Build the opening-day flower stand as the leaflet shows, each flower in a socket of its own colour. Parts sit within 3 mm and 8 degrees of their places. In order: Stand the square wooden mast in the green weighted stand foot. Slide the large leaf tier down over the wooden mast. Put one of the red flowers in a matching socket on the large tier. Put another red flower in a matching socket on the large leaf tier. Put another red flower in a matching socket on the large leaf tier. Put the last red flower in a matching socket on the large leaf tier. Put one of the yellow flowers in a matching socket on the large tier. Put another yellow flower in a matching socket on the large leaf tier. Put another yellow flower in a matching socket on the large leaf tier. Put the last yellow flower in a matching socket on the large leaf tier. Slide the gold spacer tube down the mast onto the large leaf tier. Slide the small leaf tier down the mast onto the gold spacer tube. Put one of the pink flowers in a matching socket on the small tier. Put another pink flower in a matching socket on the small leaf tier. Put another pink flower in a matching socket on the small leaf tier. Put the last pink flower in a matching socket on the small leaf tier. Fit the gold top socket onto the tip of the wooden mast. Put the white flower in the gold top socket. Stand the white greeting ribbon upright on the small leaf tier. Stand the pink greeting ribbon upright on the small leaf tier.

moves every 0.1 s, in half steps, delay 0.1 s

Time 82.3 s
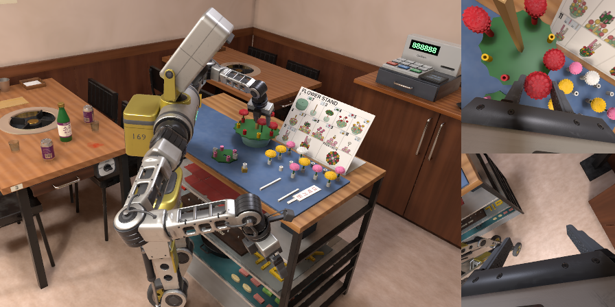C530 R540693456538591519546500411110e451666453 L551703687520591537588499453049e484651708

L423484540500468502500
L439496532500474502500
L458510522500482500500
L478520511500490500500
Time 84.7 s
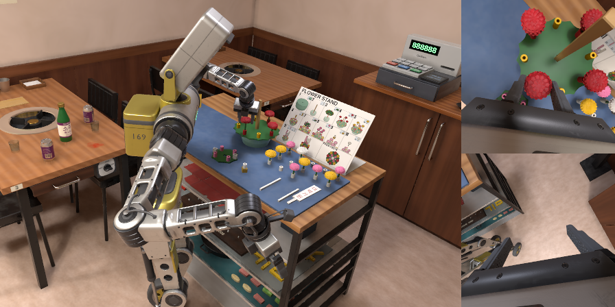C530 R540693456538591519546500411110e451666453 L534708695508591542597502476049e469648710

L500520500
L500516500
L500510500
hold
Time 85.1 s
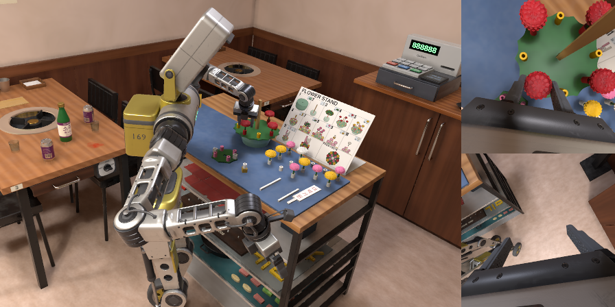C530 R540693456538591519546500411110e451666453 L534712695508591542597502476049e470648710

hold
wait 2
L500500500500500500510
L500500500500500500509
hold
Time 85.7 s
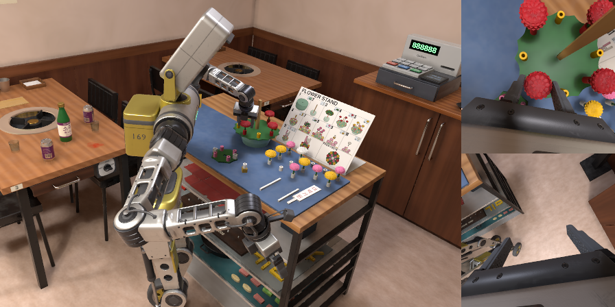C530 R540693456538591519546500411110e451666453 L534712695508591542597502476059e470648710

hold
L500494500
L500486500
L500472500
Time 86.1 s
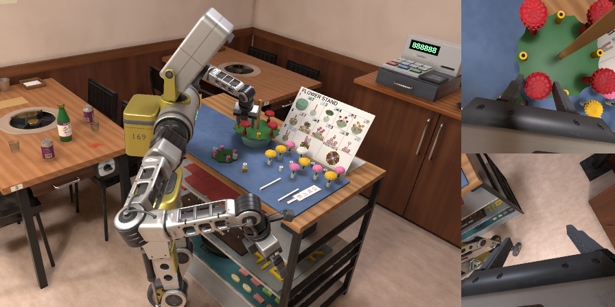C530 R540693456538591519546500411110e451666453 L534712695508591542597502476058e470648710

L500454500
L505442495500502500500
L511442485498506502500
L523462472497512503500
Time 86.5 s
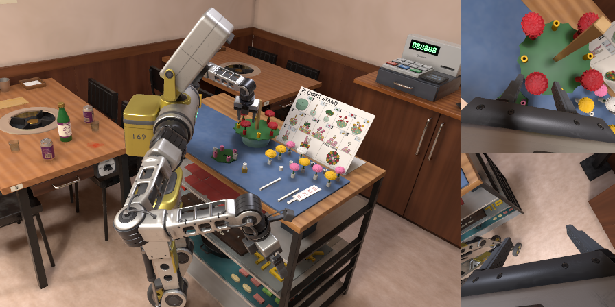C530 R540693456538591519546500411110e451666453 L535703695508590542597502476058e469647710

L536492459497520503500
L548518448494526501504
L556536436492530502500
L561544431492532502500e571512486
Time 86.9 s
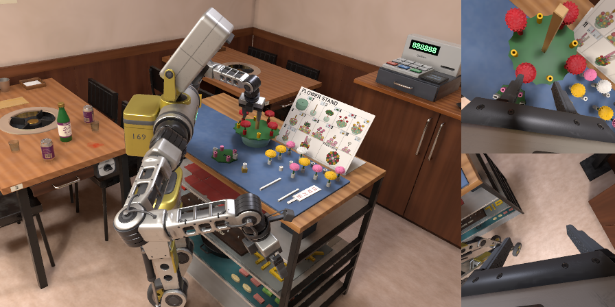C530 R540693456538591519546500411110e451666453 L542700686512592537593503463060e477649709

Re500504500 L562546429493534504500e572510482
L560544429492534502500
L558544430492534502500
L552542437492530502500
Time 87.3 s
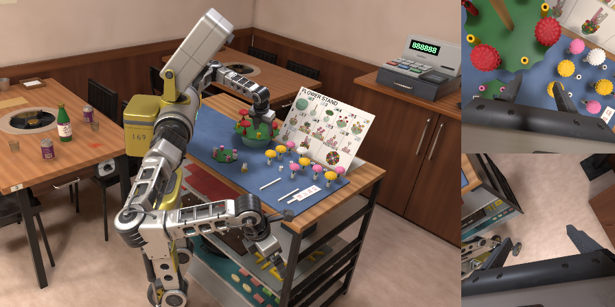C530 R540693456538591519546500411110e452666453 L555709672518594529581502441062e493652706

L541542452492524502500
L526536468494516501500
L513528485498508500500
L503518495
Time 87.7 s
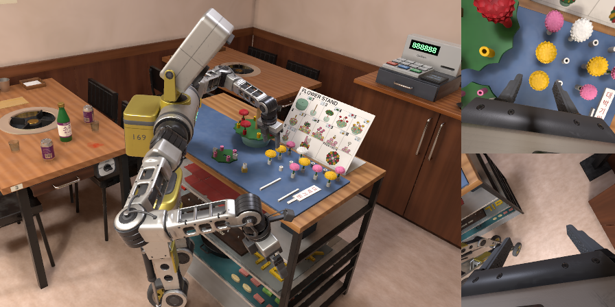C530 R540693456538591519546500411110e452666453 L563718661521596520569501428062e502656701

hold
L500500500
hold
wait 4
L500510500
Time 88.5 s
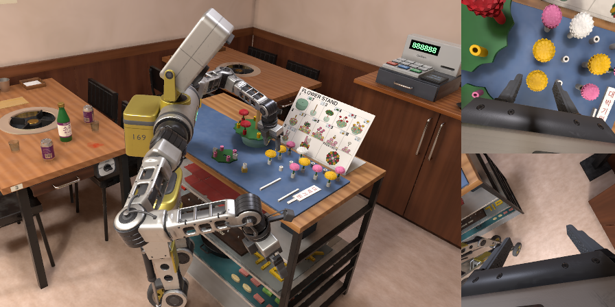C530 R540693456538591519546500411110e452666453 L564720660521596520568500427062e503657701

L500524500
L500542500
L500550500
L500542500
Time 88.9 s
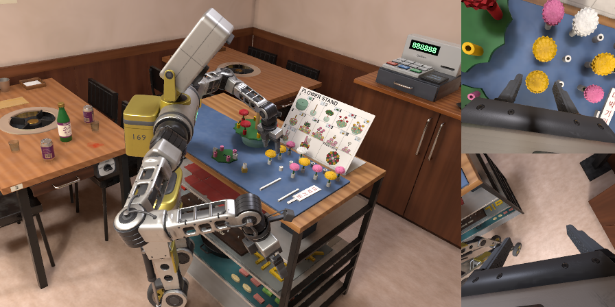C530 R540693456538591519546500411110e452666453 L564725660521596520568500427062e503658700

L500528500
L500514500
hold
hold
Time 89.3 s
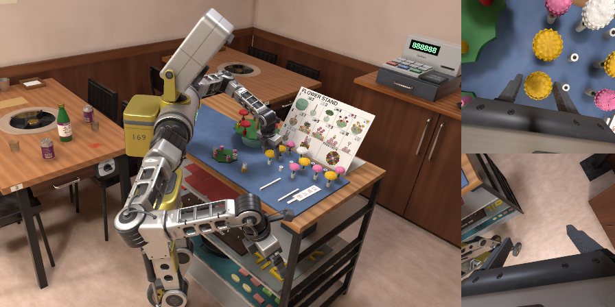C530 R540693456538591519546500411110e452666453 L564732660521596520568501427062e504661699

L500498500500500498479
hold
L500500500
hold
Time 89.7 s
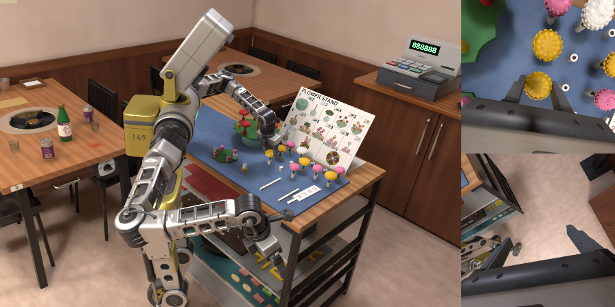C530 R540693456538591519546500411110e452666453 L564732660522595520568500427049e504661700

L500500500500500502490
L500490500
L500480500
L500468500
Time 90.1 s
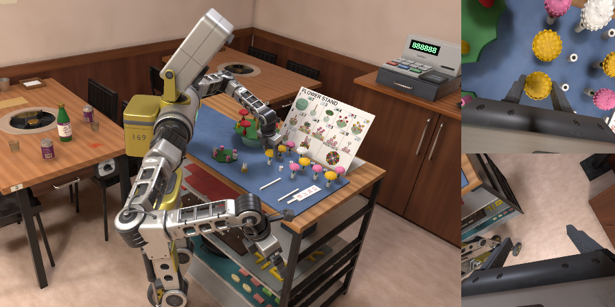C530 R540693456538591519546500411110e452666453 L564730660521596520568500427049e504660699

L500456500
L498442502e493474508
L499428506
L497412513500502500500
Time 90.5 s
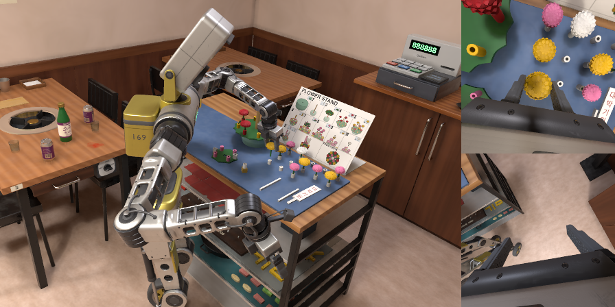C530 R540693456538591519546500411110e452666453 L564720661521596520568500427049e503657701

L497404521
L493402534500502500500
L491406543500504500500
L490412556500504500500
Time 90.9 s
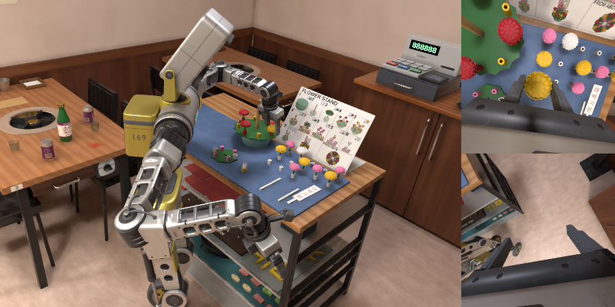C530 R540693456538591519546500411110e452666453 L563700666522596520567500426049e498651703

L490418566500504502500
L488428574500506502500
L485436579500506500500
L482444586500506500500
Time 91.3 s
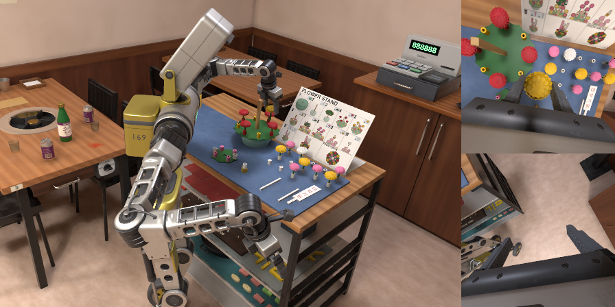C530 R540693456538591519546500411110e452666453 L560683680522596518564500423049e490648707

L483450592500506500500
L482458596502508500500
L482464596502508500500
L481476600502508500500
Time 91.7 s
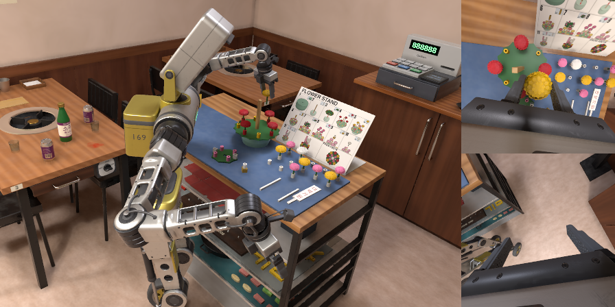C530 R540693456538591519546500411110e452666453 L556673700524596517559500419049e480647709

L481490600500508500500
L481514598500508500500
L482536592502506500500
L486562577502506500500
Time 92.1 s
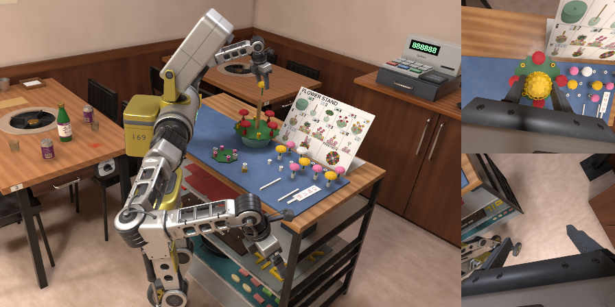C530 R540693456538591519546500411110e452666453 L552673721525596515555499416049e473647710

L489582560
L493594541502502500500
L495596526502502500500
L499586513
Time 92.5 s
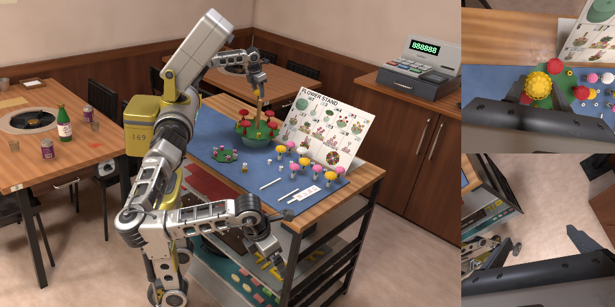C530 R540693456538591519546500411110e452666453 L550690733525596516552500415049e467647710

L497572507
L498550500
L500530498
L500512498
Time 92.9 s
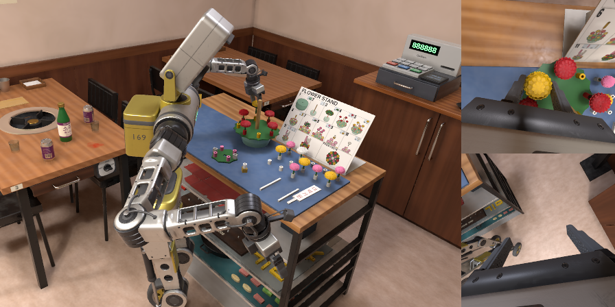C530 R540693456538591519546500411110e452666453 L550704734525596516552500415049e466647710

L500504500
hold
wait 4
L502506498
L502510498
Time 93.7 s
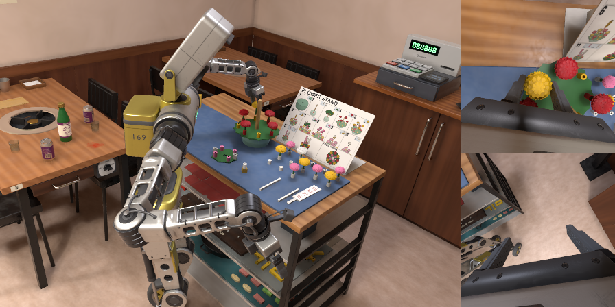C530 R540693456538591519546500411110e452666453 L550705734525596515552500415049e466647710

L502512498
L500510500
L500510500
L498512500
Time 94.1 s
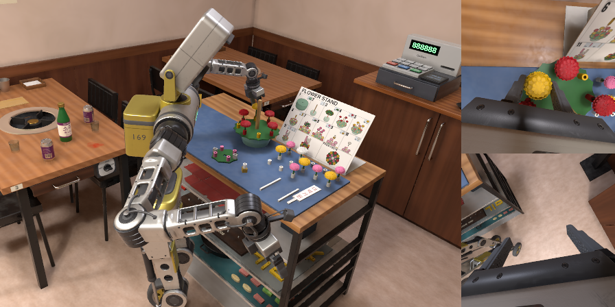C530 R540693456538591519546500411110e452666453 L550707734525596515552500414049e466648710

L500518500
L500522500
L500520500
L498516500
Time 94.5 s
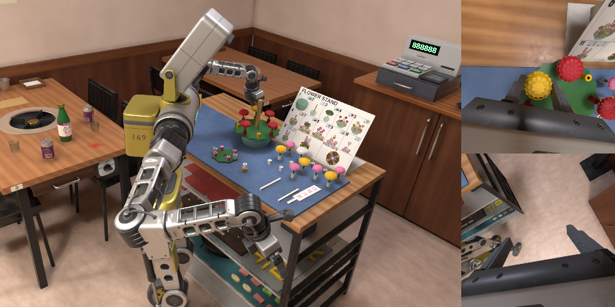C530 R540693456538591519546500411110e452666453 L550711734525596515552500414049e467648710

hold
hold
L500500500
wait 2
L500500500500500500510
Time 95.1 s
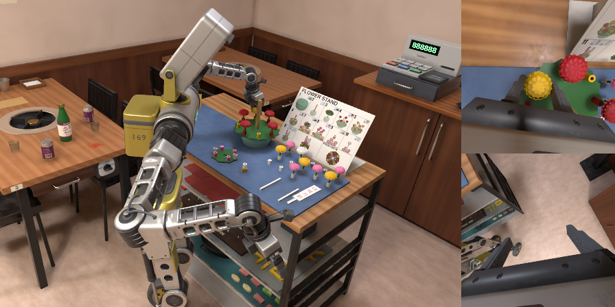C530 R540693456538591519546500411110e452666453 L550713734525596515552500415049e467648710

L500500500500500500509
hold
hold
L500496500
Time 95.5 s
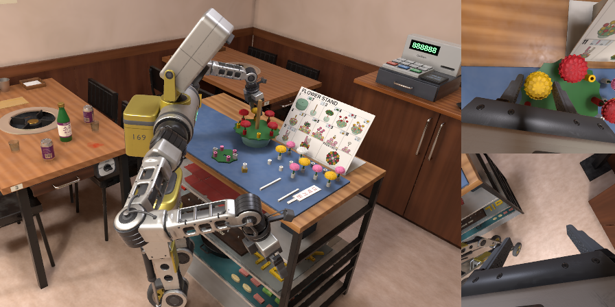C530 R540693456538591519546500411110e452666453 L550713734525596515552500415058e467648710

L500486500
L500470500
L500450500
L503430495500500500504
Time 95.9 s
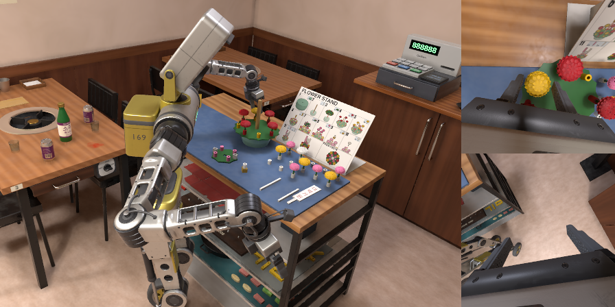C530 R540693456538591519546500411110e452666453 L550708734525596515552500415058e466648710

L506412489500502498500
L514410472502504498500
L522420452502508498500
L533444429502510498500
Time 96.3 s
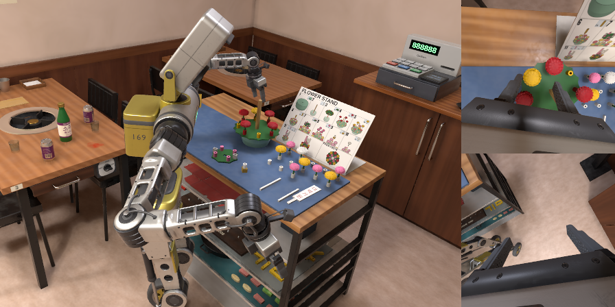C530 R540693456538591519546500411110e452666453 L552690729527595516550500413062e466647710

L539472416501512496500
L543496407503514495500
L543512407503514493500
L543522407501514494500
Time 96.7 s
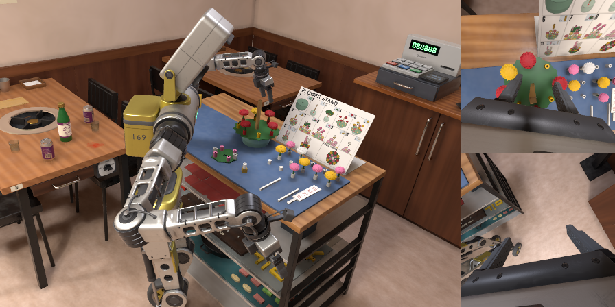C530 R540693456538591519546500411110e452666453 L560685711531594515542500409062e472647710

L543526407501514496500
L543528407501516496500
L541532407503514495500
L538544414501512494500
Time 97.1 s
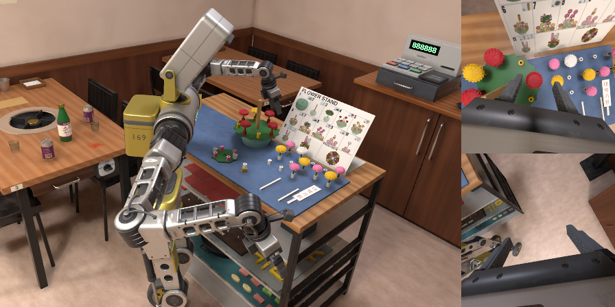C530 R540693456538591519546500411110e452666453 L569691692536592512532500405062e481649709

L536556422501512494500e545510490
L529572436501510496500
L522580450502508498500
L513586466500506498500
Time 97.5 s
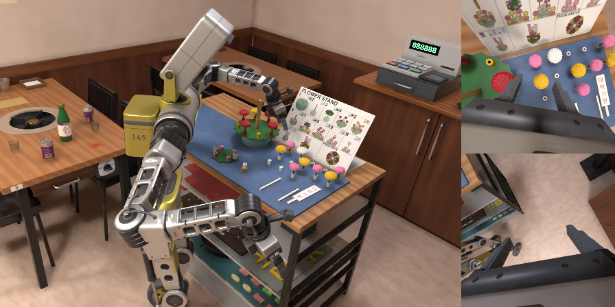C530 R540693456538591519546500411110e452666453 L576704676540591511525500403062e491652706

L508576482500504498500
L502558491
L501538496
L500520500
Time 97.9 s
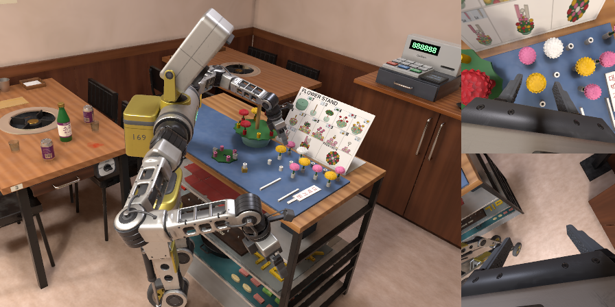C530 R540693456538591519546500411110e452666453 L578719672541591509522500403062e495657704

L500508500
hold
hold
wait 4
L500510502
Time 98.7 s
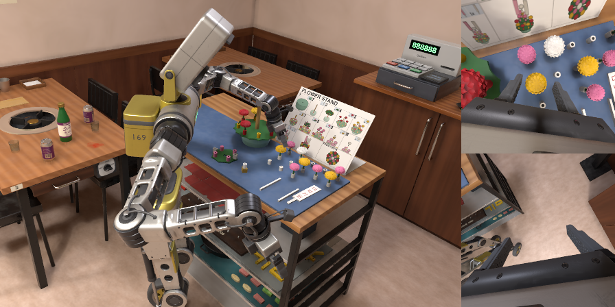C530 R540693456538591519546500411110e452666453 L578720672541591509522500403062e495657704

L500522502
L498540500
L500548500
L500544500
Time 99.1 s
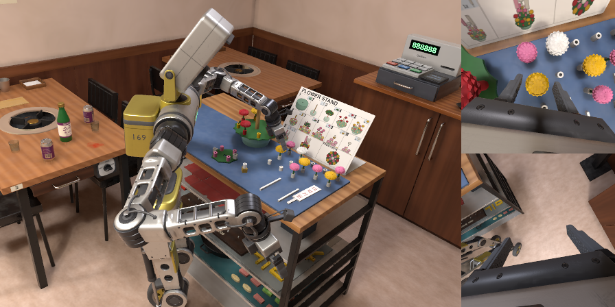C530 R540693456538591519546500411110e452666453 L578726672541591509522500403062e496659704

L500528500
L500514500
L500504498
hold
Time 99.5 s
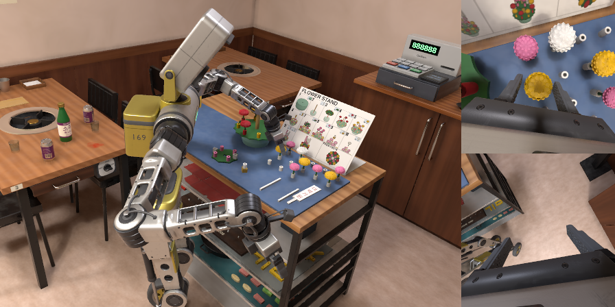C530 R540693456538591519546500411110e452666453 L578732672541591509522500403062e496661703

L498500500500500500479
hold
L500500500
hold
L500498500500500500490
L500490500
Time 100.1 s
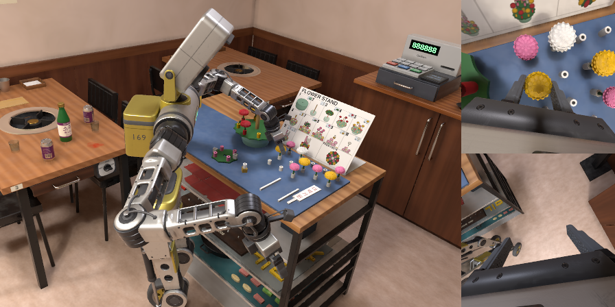C530 R540693456538591519546500411110e452666453 L578732672541591509522500403048e496661703

L500480500
L500468500
L502456502
L500442502500502500500
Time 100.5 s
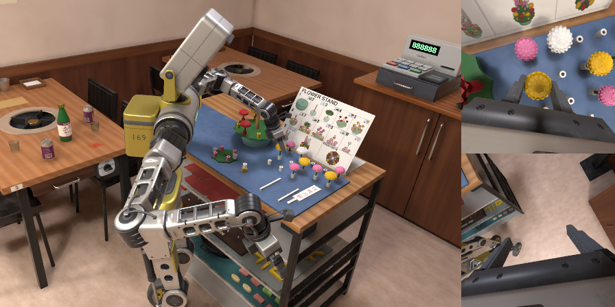C530 R540693456538591519546500411110e452666453 L578728672541591509522500403048e496660704

L499430504500506500500e491474506
L499418515500514500500
L499414523500522500500
L499430531500530500500
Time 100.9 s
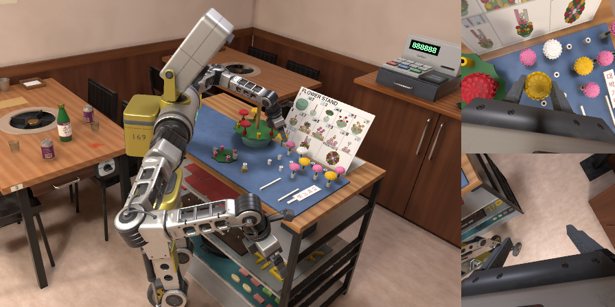C530 R540693456538591519546500411110e452666453 L578713674542591507517500402048e493655705

L500450535500534500500
L498464537500536500500
L498468537500536500500
L496470538500536500500
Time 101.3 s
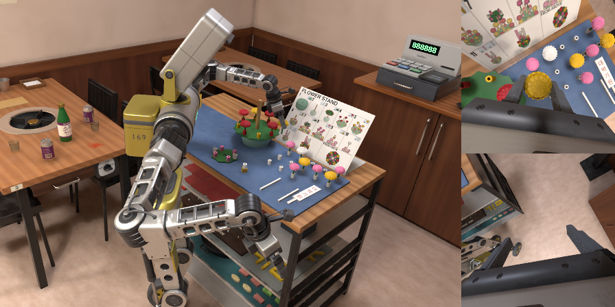C530 R540693456538591519546500411110e452666453 L577701681542591497494500400048e487651708

L496470536500536500500
L496470538502536500500
L496472538502536500500
L496472538500536500500
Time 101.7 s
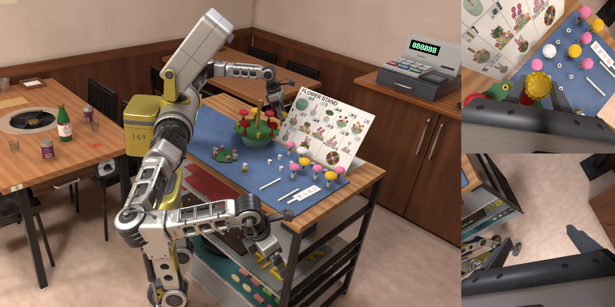C530 R540693456538591519546500411110e452666453 L576695689540591486468500405048e484650708

L496470538500536500500
L496470538502536500500
L496472536502536502500
L496474538500536500500
